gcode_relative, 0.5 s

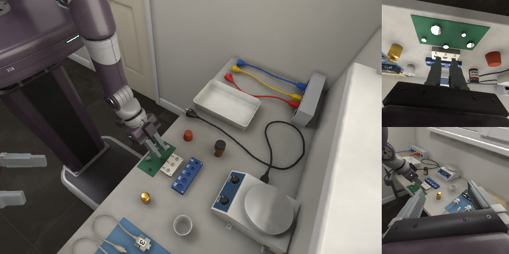R 337 -234 245, 75 63 -19, 65 -67 37, 94. L 442 41 66, 58 0 -82, 4 100 3, 21. Camera 686 -209 652, -28 53 -80, 85 53 5

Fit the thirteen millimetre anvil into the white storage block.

T2 G91 G1 X4.7 Y-0.2 Z-18.5 A-0.6 B0.9 C1.7 S20.9
